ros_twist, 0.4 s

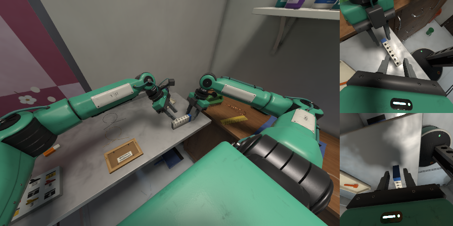R 421 -401 41, 3 34 -94, -100 5 -1, 40. L 438 -296 102, -42 -44 -79, -71 70 -1, 40. Camera 121 -50 507, 58 -40 -71, -57 -82 0

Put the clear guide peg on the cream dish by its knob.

right_twist: {linear: {x: 0.000, y: 0.007, z: -0.016}, angular: {x: 0.00, y: 0.00, z: 0.00}}
right_gripper: {position: 0.040}
left_twist: {linear: {x: -0.004, y: -0.006, z: -0.019}, angular: {x: 0.00, y: 0.00, z: 0.00}}
left_gripper: {position: 0.040}
